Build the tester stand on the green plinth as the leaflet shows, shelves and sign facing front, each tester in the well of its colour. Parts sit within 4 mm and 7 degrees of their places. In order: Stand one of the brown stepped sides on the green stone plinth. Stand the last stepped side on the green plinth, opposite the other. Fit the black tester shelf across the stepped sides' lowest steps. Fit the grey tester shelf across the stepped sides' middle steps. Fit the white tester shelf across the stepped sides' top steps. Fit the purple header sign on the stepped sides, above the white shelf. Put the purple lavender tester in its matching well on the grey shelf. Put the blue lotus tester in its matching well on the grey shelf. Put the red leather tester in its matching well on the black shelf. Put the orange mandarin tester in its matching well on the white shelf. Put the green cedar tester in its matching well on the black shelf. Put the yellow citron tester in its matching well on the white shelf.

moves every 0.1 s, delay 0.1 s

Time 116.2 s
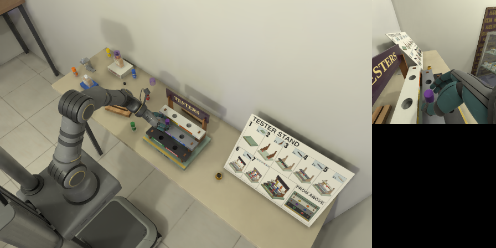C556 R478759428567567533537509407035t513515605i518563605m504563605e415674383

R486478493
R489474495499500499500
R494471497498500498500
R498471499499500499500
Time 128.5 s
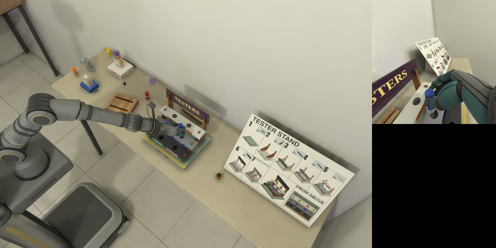C556 R495752415546564562578504438015t512526605i519554605m503553603e385685387

hold
hold
R500500501
hold
hold
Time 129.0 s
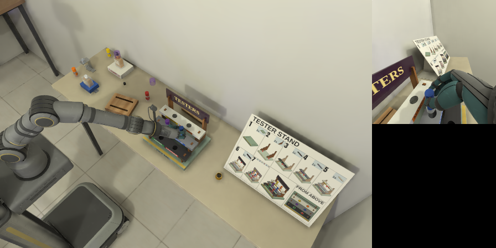C556 R495753415546564562578504438015t512526605i519554605m503553603e385685387

hold
hold
hold
hold
R499499500
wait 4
R501503501499500503500
R502505501499500505500
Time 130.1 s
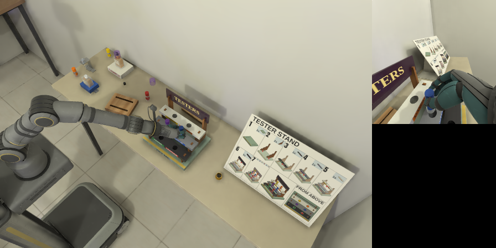C556 R495753415546564562578504438015t512526605i519554605m503553603e385685387

R502505503499500505500
R501505502499500503500
R500506501
R500507500
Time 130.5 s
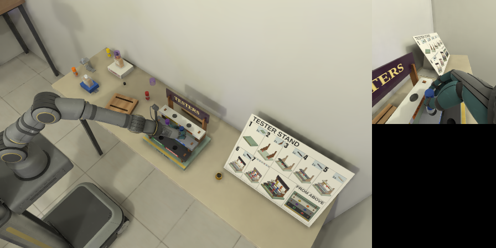C556 R495755415543567561578507438015t512526605i519554605m503553603e386687391

R500508500
R500507500
R500507500
R500509501
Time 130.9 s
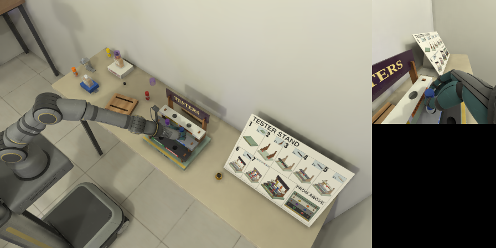C556 R495757415543567561578507437015t513526605i519554605m503553603e387687390

R500510501
R501509501
R501500501500500500500
hold
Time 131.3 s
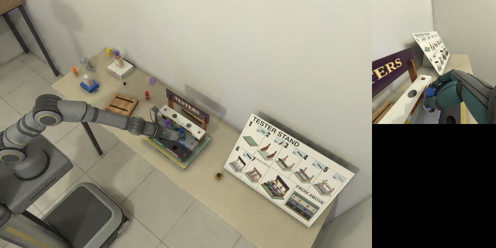C556 R495759415543567561578506437015t513526606i519554604m503552602e387688390

hold
hold
hold
hold
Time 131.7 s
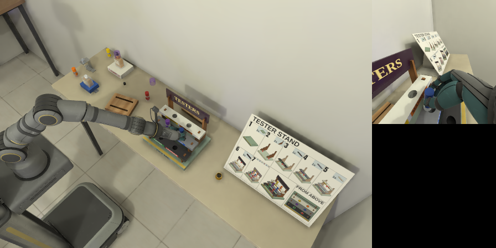C556 R495758415543567561578506438014t513526606i519554605m503552602e387688390

hold
R501503501499500502500
R501506501497500503500
R501509502496500504500
R501510502496499503500
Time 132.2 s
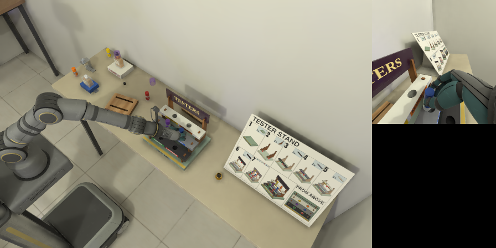C556 R495759415542569559578507437014t513526606i519554604m503551601e386688393

R502509503496499503500m500498500
R502501501501500500500m500500501
R501500502503500499500
hold
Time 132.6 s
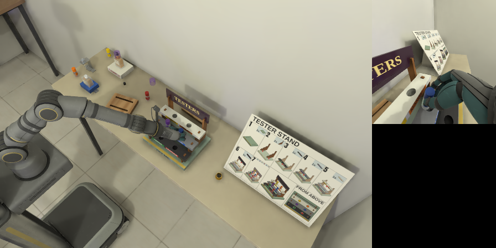C556 R495759414541570559578507437014t513526606i519554604m503551601e386688394

R501501502
hold
R501501502500500500500
R501500502
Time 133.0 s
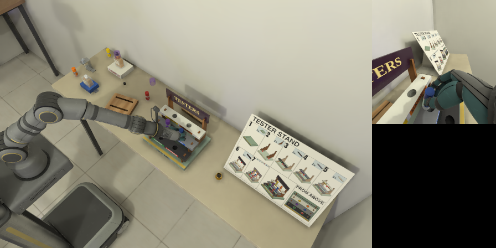C556 R495759415542569559578507437014t512526606i519554605m503551601e386688393

R501494502501500499500
R500490502
R500490500
R500493500
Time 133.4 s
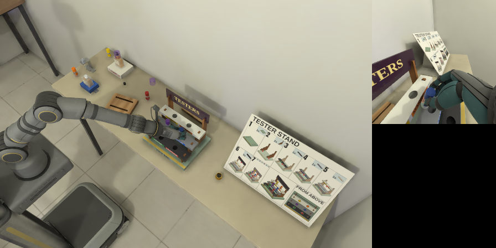C556 R495756415542568560578507438014t511527605i519555605m503552602e386687393

hold
hold
hold
hold
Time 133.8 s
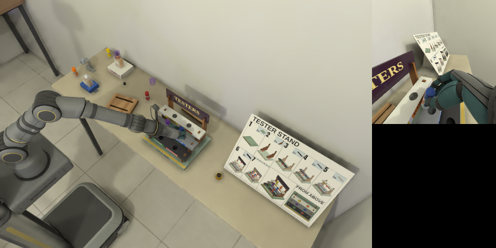C556 R495756415542568560578507438014t511527605i519555605m503552602e385687393

hold
R500501500498500503500
R501500501496500505500
R501500502495499507500
R502498502494500507500
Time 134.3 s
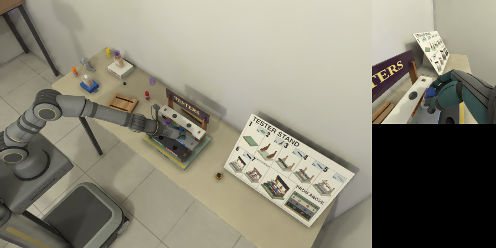C556 R495756415539572558578508438014t511527605i519555605m503552602e385688398

R502498502494500507500
R501497502494500507500
hold
hold
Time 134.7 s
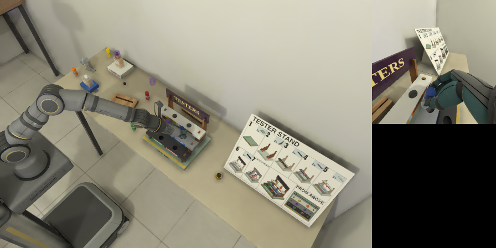C556 R496756416533578554577510437014t511527605i519555605m503552602e385691405

R500499500499500501500
hold
hold
hold
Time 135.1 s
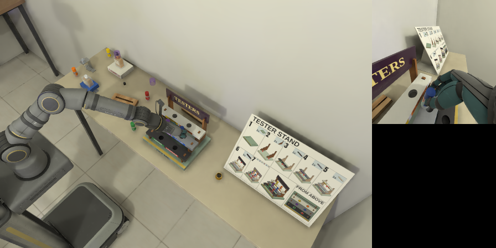C556 R496756416532579553577510437014t511527605i519555605m503552602e385692405

hold
R501500500500500502500
R501500500499500505500
R501500500499500506500
R500500499499500507500
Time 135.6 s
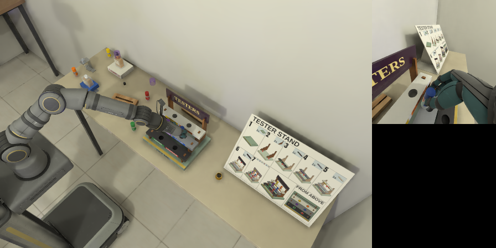C556 R496756416529580552577513437014t511527605i519555605m503552602e385693406

hold
hold
hold
hold
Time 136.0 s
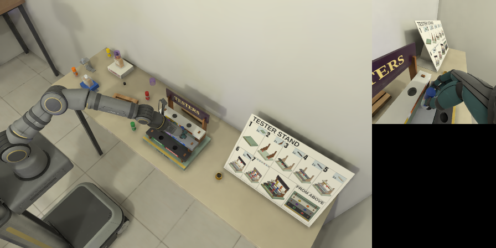C556 R495756415526582552576516437014t511527605i519555605m503552602e386694406

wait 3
R501499501500500502500
R501499501500500505500
R501501500499500506500
R500504500
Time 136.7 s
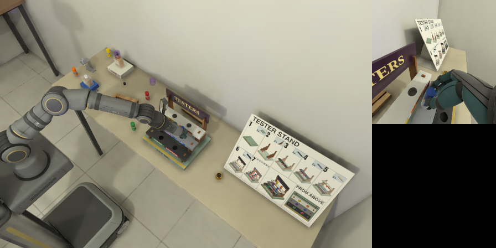C556 R496756416522583551575519437014t511527605i519555605m503552602e387695406

R500506500
R500506500
R500507500
R500507500
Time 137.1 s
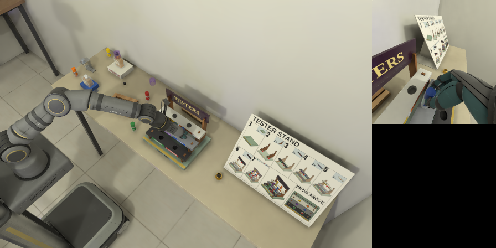C556 R496758416521583551575520437014t511527605i519555605m503552602e388697406

R500508500
R500510501
R501500501500500500500
R501499502500500501500
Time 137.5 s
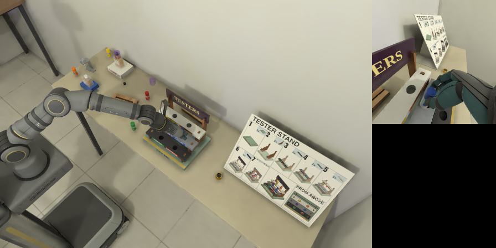C556 R495758415522583551575519437014t511527605i519554605m503552601e388697406

R501499502
hold
hold
hold
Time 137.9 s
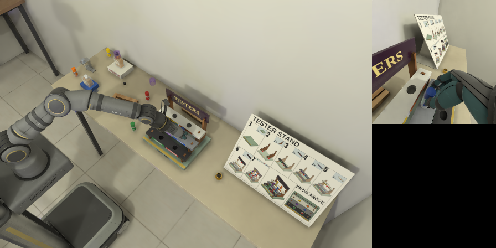C556 R496758415521583551575520437014t511527605i519555605m503552602e388697406

R500497501
R500494501
Rt502511497
R500496500
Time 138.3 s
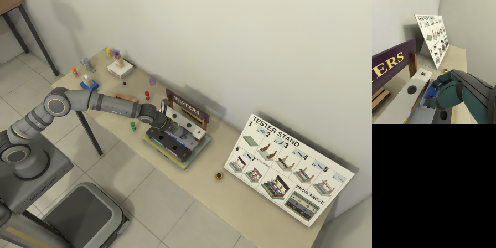C556 R496757416521583551575520437014t511527605i519555605m503552602e388696406

hold
hold
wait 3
R500499500501500503500
R500498500501501505500
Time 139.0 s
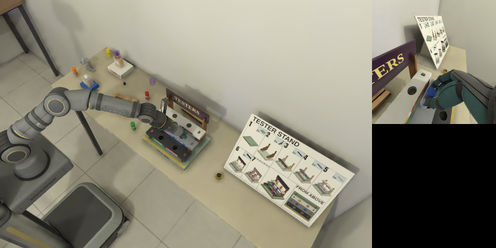C556 R496756416520583551575520437014t511527605i519555605m503552602e388696406

R501497500502501508500
R501497500502501509500
R501497500502501509500
R500498499502501510500
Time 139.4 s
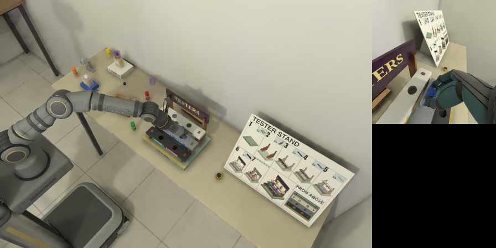C556 R496756416513584553572529436014t511527605i519555605m503552602e391700404

R500497500502501510500
R500498499502501509500
R500501500501501508500
R500504500501500506500
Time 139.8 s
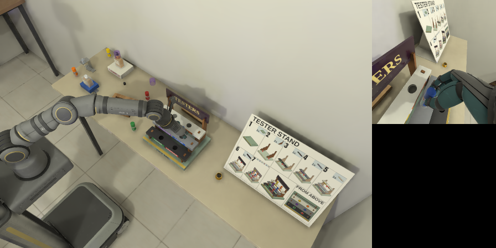C556 R495755416505584554568537436014t511527605i519555605m503552602e395705400

hold
hold
hold
hold
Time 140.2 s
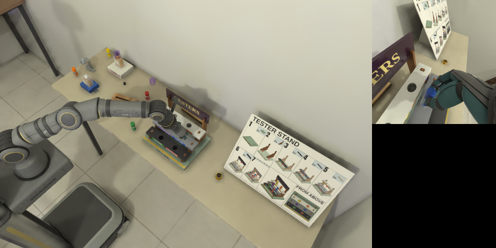C556 R495756416502584555566540436014t511527605i519555605m503552602e397708399

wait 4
R499500500501501500500
R499502501
R500504501
R500505500
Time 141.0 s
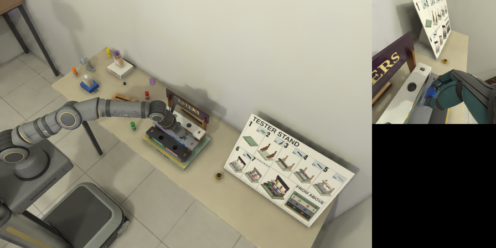C556 R495757416502583555566541436014t511527605i519555605m503552602e396707399

R500506500
R500507500
R500508500
R500510500
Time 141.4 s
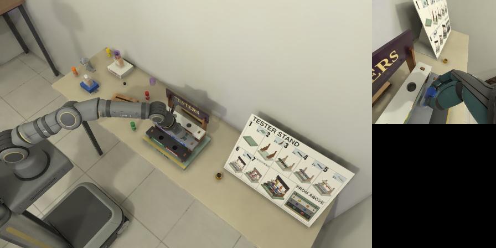C556 R495758415503583556566540436013t512527605i519555605m503551601e396707399

R500500501500500500500
hold
hold
Rm500499500
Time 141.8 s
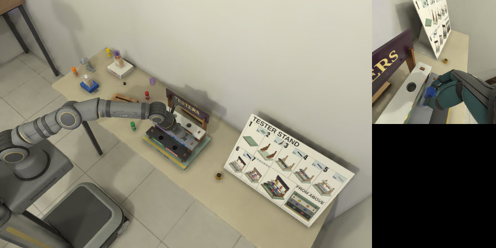C556 R495758416503583556566540436013t512527605i519555605m503551601e396707399

hold
hold
R500497500500500501500t502511497
R500494500
R500493500
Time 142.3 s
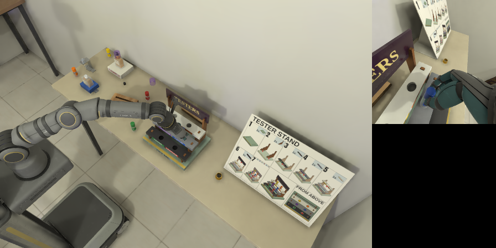C556 R495758416502583555566541436013t511527605i519555605m503551601e397708399

hold
hold
hold
hold
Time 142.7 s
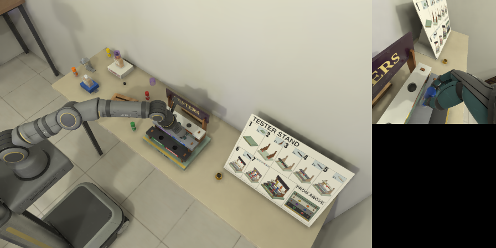C556 R495756416502583555565541436013t512527605i519555605m503551601e397708399

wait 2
R499501500
R499502500500500501500
R499503500500500502500
R500504500
R500506500
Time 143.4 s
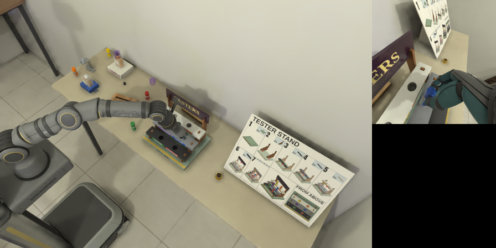C556 R495757416501583555565542436013t512527605i519555605m503551601e397709398

R500507500
R500507500
R500508500
R500500500
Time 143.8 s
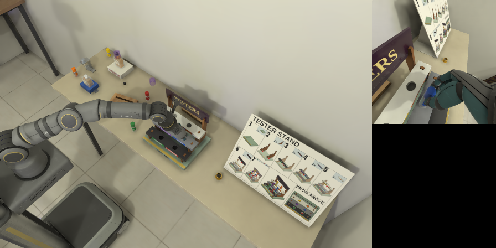C556 R495758415501583556565542436013t512527605i519555605m503550601e397709398

R500499501
hold
Ri499494498
Rm500499499
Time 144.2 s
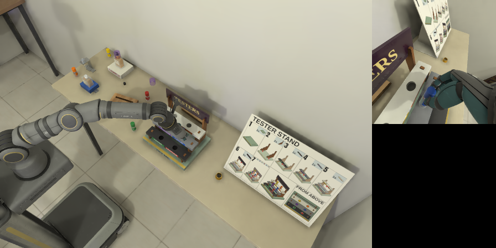C556 R495758416501583556565542436013t512527605i519555605m503550601e397709398

hold
hold
R500500501
R499500501499499500500
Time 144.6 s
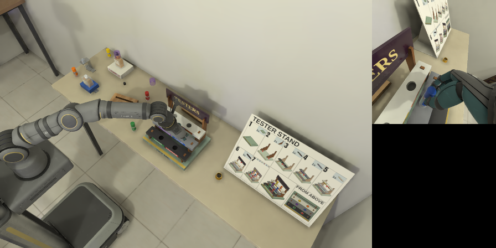C556 R495758416501583556565542436013t512528605i519556605m503551601e397709398

R499501501
R499504501
R500506501500500500500
R500508501
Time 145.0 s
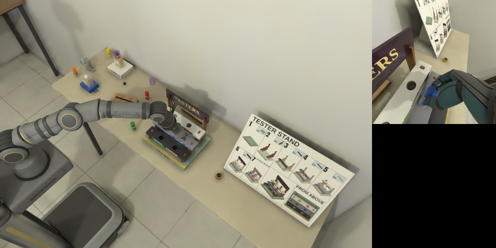C556 R495758416501584555565541437013t513528605i519555604m503550600e397709399

R500510501
R500512502
R501500502
Rt499509498
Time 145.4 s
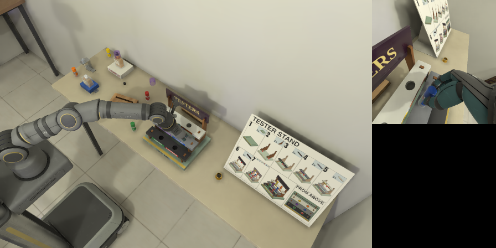C556 R495759415501583555565541437013t514527605i519555604m503549600e397709398

hold
hold
hold
hold
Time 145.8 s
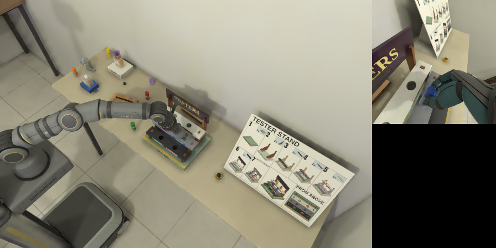C556 R495758416500583555565542437013t513527606i519555604m503549600e397709398

R500496501
R500493501499500500500
R500492501496500497500
R499494501492499495500
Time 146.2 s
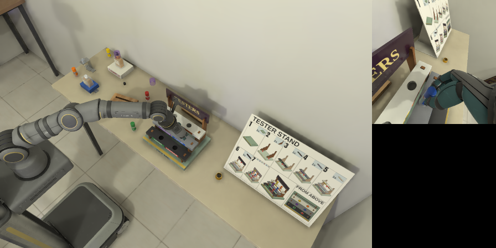C556 R495757416501584554565540436013t512527605i519555604m503550600e397708399

R499496502489499492500
R499497502487499491500
R499497501487499490500
R499498501486499491500
